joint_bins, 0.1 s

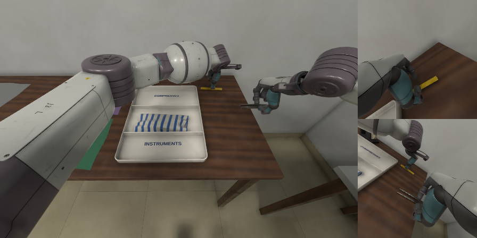R joints 102 78 -71 130 56 -68 56, 637 -321 939, 2 1 -100, 100 2 2, 4, tips 24 40 133, 27 73 135, 8 54 81. L joints 114 1 -94 58 51 -63 65, 940 -196 833, 2 0 -100, -100 6 -2, 12, tips 24 -35 133, 26 -81 135, 9 -54 93. Torso joints 375. Base. Head 0 49. Camera 233 0 1322, 66 0 -75, 0 -100 0

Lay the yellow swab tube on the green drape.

128 128 128 128 128 128 128 0 128 128 128 128 128 128 128 128 128 126 127 128 127 127 129 128 26 128 128 128 128 128 128 128 128 128 128 128 128 128 128 128
